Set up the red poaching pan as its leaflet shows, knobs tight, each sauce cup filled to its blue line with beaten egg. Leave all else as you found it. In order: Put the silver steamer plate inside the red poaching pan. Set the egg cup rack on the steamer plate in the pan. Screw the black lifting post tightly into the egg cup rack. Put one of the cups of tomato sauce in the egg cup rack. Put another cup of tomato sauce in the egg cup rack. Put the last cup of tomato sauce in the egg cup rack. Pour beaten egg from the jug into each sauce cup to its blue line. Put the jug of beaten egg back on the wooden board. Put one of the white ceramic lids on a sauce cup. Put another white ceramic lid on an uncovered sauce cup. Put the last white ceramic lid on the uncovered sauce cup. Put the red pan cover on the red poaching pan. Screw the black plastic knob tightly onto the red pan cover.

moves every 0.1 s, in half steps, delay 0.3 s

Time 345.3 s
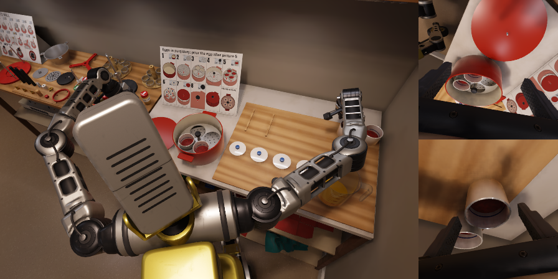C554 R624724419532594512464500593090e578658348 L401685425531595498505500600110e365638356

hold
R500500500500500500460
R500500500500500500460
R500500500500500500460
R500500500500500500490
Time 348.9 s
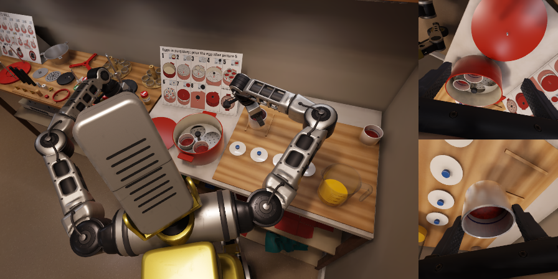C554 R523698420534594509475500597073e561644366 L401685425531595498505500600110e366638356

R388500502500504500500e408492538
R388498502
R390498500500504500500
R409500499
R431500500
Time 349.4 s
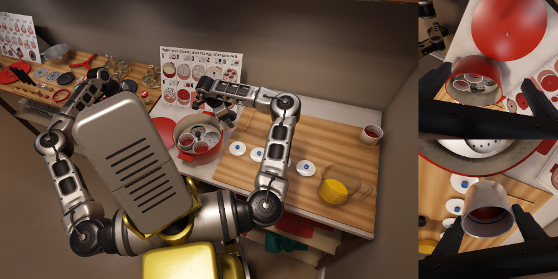C554 R493699420534594507478500598073e539642378 L401685425531595498505500600110e365638356

R463498501
hold
R500500500
hold
R500504500
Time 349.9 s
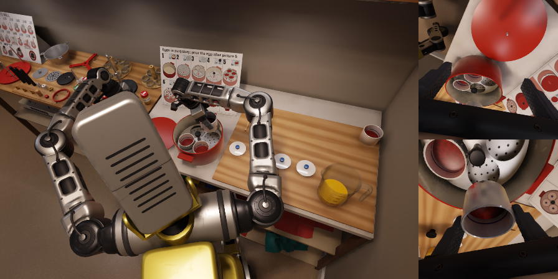C554 R475698420534594507480500598073e519643382 L401685425531595498505500600110e365638356

R502522500
R502548500
R502572500
R500584500
R500580500
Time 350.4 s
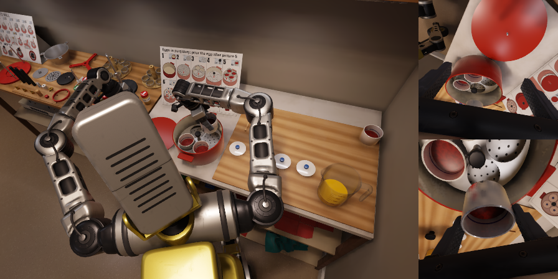C554 R475702420534594507480500598073e520644382 L401685424531595498505500600110e365638356

R500568500
R500548500
R500534500
R500524500
R500524500500500500517
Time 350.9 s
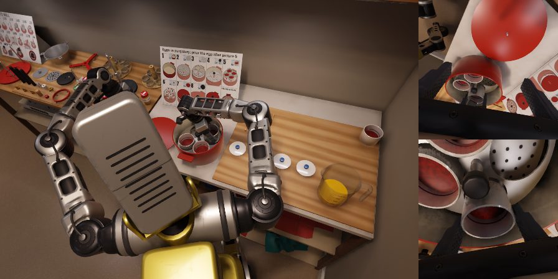C554 R475722420534594507480500598073e519654383 L401685425531595498505500600110e365638356

R500514500
hold
hold
hold
hold
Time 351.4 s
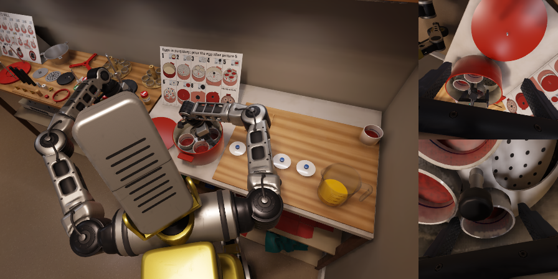C554 R475727421534594507480500598090e518657383 L401685425531595498505500600110e365638356

R500468500
R504436501
R516412499
R538410495500498500500
R568430494500496500500
R595458491500494498500
R609482492500492498500
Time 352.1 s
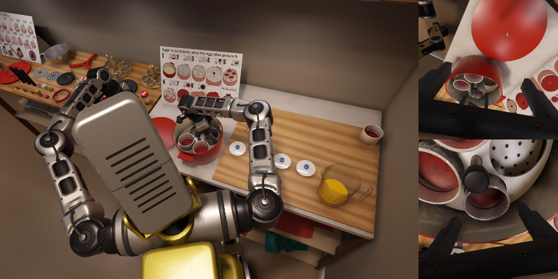C554 R476716420534594507479500598090e521652383 L401685424531595498505500600110e365638356

R612496490500492498500
R612502490498492498500
R612504490498492498500
R612504490500492498500e581498448
R612504490500492498500
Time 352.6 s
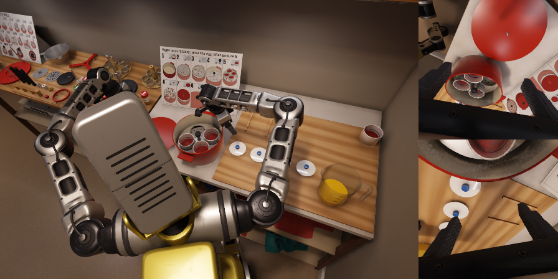C554 R500705418534594510474499596090e544645377 L401685425531595498505500600110e365638356

R612504490500492498500
R612506490501492496500
R612508490501492496500
R612506490500492498500
R612506490500492498500
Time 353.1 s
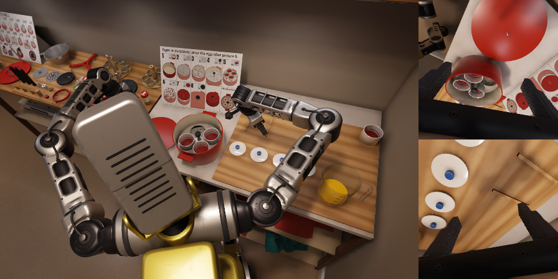C554 R527706416534593513467499594090e566646362 L401685424531595498505500600110e365638356

R611506492500492498500
R611506492500492498500
R612504490500492498500
R612506490500492498500
R612506490500492498500
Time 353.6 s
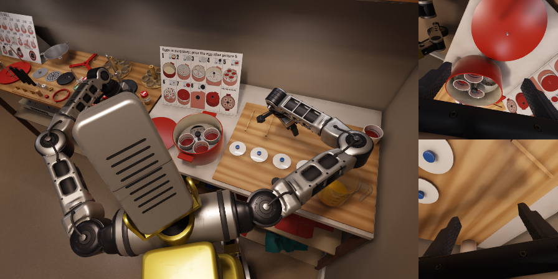C554 R560708413535592516459500591090e580651344 L401685424531595498505500600110e365638356

R612506490500492498500
R612506490502492498500
R610506490503492496500
R610506490501492496500
R612504490500492498500
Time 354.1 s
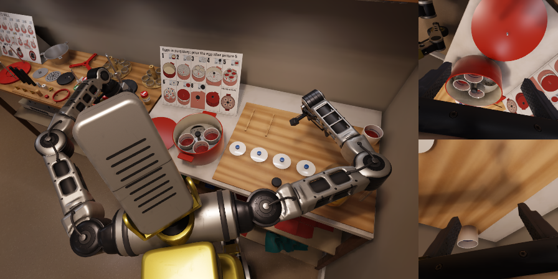C554 R590710411534592519452500588090e586655330 L401685425531595498505500600110e365638356

R611504492502492498500
R609506492502492498500
R605506491500492498500
R591504492500494498500
R568502496500494498500
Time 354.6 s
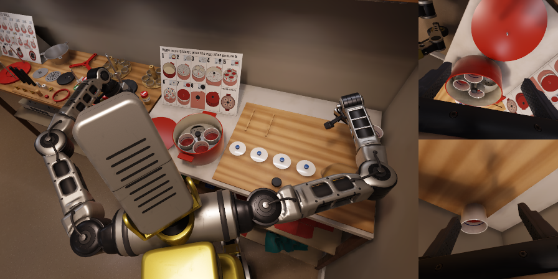C554 R620711408534591523446499584090e587657325 L401685425531595498505500600110e365638356

R536500501e495494515
Re499492504
R500500500
hold
hold
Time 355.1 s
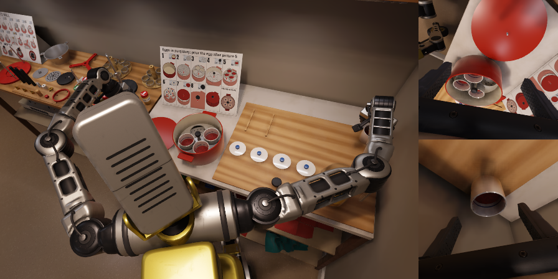C554 R640712406534591525441500581090e586656330 L401685425531595498505500600110e365638356

hold
R509526508
R519552516
R525564519
R523558518
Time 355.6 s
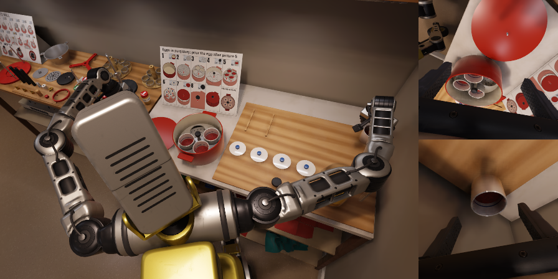C554 R640712406534591525441500581090e586656330 L401685424531595498505500600110e365637356

R518544513
R510530510
R506514503
hold
hold
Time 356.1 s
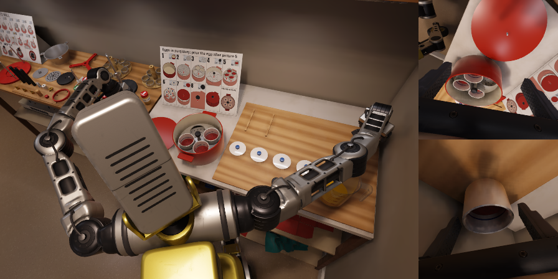C554 R646727411534591525441500581090e580661344 L401685425531595498505500600110e365637356

R500500500500500498460
R500500500500500498460
R500500500500500500460
R500500500500500502490
R500500500500500500490
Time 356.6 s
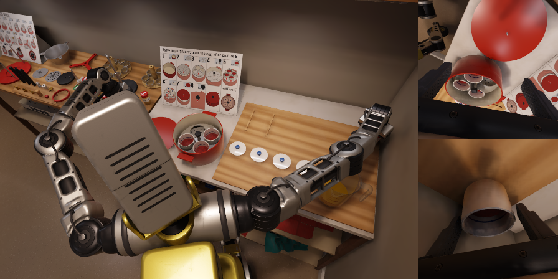C554 R646728411535590525441500581073e579663346 L401685425531595498505500600110e365637356

R500500500500500500490
hold
hold
hold
hold
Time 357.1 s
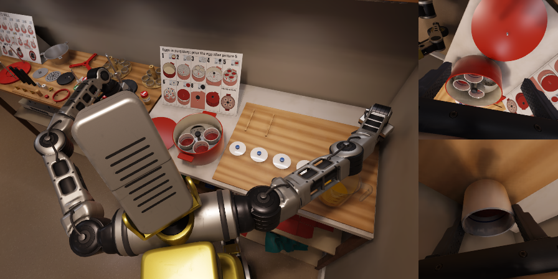C554 R646728411534591525441500581072e579663346 L401685424531595498505500600110e365637356

R500468500
R498434502
R490406500502498500500
R475398502500496500500
R453404503500492500500
R427422509500488500500
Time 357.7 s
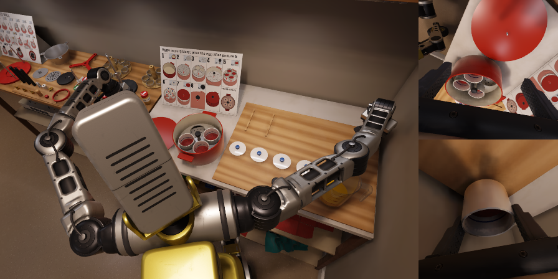C554 R646719411534591525441500581072e580660344 L401685425531595498505500600110e365637356

R406448511500484500500
R392472515500480500500
R385490516500480500500
R383498515500480502500
R381502515500478502500
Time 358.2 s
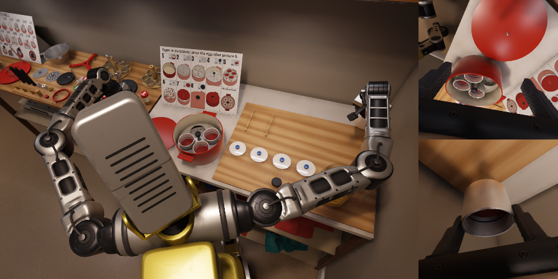C554 R631700413532590528434500575072e586654331 L401685424531595498505500600110e365637356

R381502515500478502500
R381502515500480502500
R381502515500480502500
R381502515500478502500
R384502513498478502500
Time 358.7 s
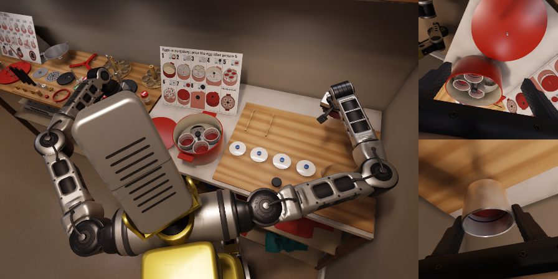C554 R598698417526590534420500561072e587655326 L401685424531595498505500600110e365637356

R384500513498480500500e490484535 Le500500500
R384500513500480500500
R383498515500480500500
R384502513500480502500
R386498514500480500500
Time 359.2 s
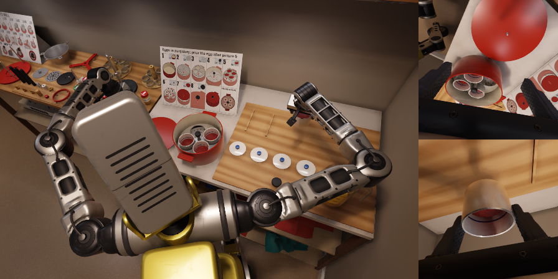C554 R567698420520590538411500545072e585653332 L401685425531595498505500600110e365637356

R386498514500478500500e469480555
R384498513500478500500
R384500513500480500500
R384500511500480502500
R386500514500480502500
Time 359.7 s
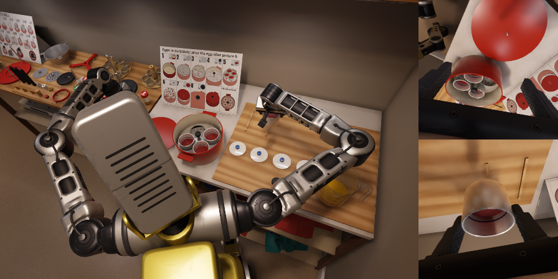C554 R537698424512590541404501527072e579649346 L401685425531595498505500600110e365637356

R386498514500480500500
R386500514500480500500e432482559
R384498513502480500500
R386498514502480500500
R384500511500480500500
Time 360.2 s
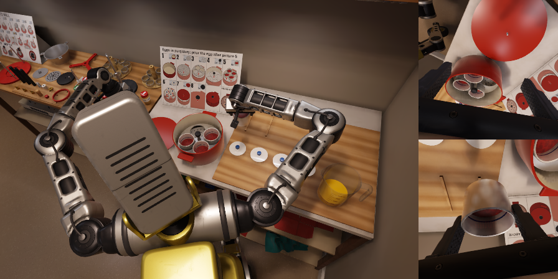C554 R506698427504591542400501509072e565646363 L401685425531595498505500600110e365637356

R386498512500478500500
R386498512502478500500
R390500512502480502500
R404498511500484502500
R428498507500488500500
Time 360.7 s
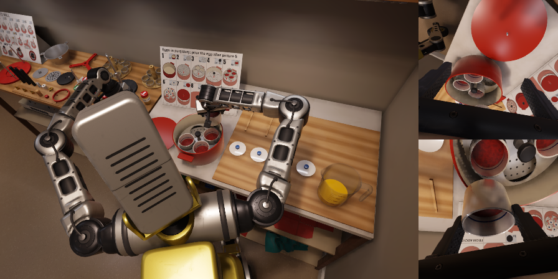C554 R475698431497591542400501490072e544643376 L401685425531595498505500600110e365637356

R463500503
hold
R502498500
hold
R500502500
